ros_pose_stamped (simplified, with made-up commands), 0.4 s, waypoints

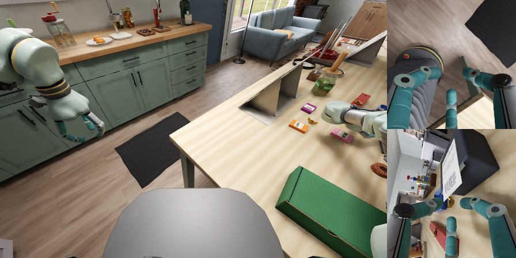R 526 -788 857, -2 -95 -32, 22 31 -93, 33, tips 0 -25 146, 21 12 146, -21 12 147. L 411 336 951, 0 0 -100, 91 42 0, 40, tips 0 29 147, 24 -14 146, -24 -14 147. Base. Head 0 47. Camera 105 -1 1298, 68 0 -73, 0 -100 0
right_pose: {position: {x: 0.5262, y: -0.7877, z: 0.8574}, orientation: {x: 0.096, y: 0.807, z: -0.581, w: 0.057}}
right_gripper: {position: 0.0327}
right_thumb: {thumb_x: 0.0000, thumb_y: -0.0247, thumb_z: 0.1464}
right_index: {index_x: 0.0209, index_y: 0.0121, index_z: 0.1463}
right_middle: {middle_x: -0.0210, middle_y: 0.0121, middle_z: 0.1468}
left_pose: {position: {x: 0.4114, y: 0.3361, z: 0.9506}, orientation: {x: -0.538, y: -0.843, z: -0.002, w: 0.001}}
left_gripper: {position: 0.0403}
left_thumb: {thumb_x: 0.0000, thumb_y: 0.0288, thumb_z: 0.1468}
left_index: {index_x: 0.0240, index_y: -0.0139, index_z: 0.1464}
left_middle: {middle_x: -0.0242, middle_y: -0.0142, middle_z: 0.1467}
base: {forward: 0.0000, left: 0.0000, turn_left: 0.000}
head: {pan: -0.002, tilt: 0.819}

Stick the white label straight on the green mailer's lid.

right_pose: {position: {x: 0.5056, y: -0.8152, z: 0.8528}, orientation: {x: 0.092, y: 0.807, z: -0.580, w: 0.061}}
right_gripper: {position: 0.0233}
right_thumb: {thumb_x: 0.0000, thumb_y: -0.0189, thumb_z: 0.1464}
right_index: {index_x: 0.0159, index_y: 0.0096, index_z: 0.1463}
right_middle: {middle_x: -0.0147, middle_y: 0.0084, middle_z: 0.1468}
left_pose: {position: {x: 0.4113, y: 0.3358, z: 0.9507}, orientation: {x: -0.538, y: -0.843, z: -0.001, w: 0.001}}
left_gripper: {position: 0.0405}
left_thumb: {thumb_x: 0.0000, thumb_y: 0.0287, thumb_z: 0.1469}
left_index: {index_x: 0.0244, index_y: -0.0141, index_z: 0.1468}
left_middle: {middle_x: -0.0245, middle_y: -0.0144, middle_z: 0.1468}
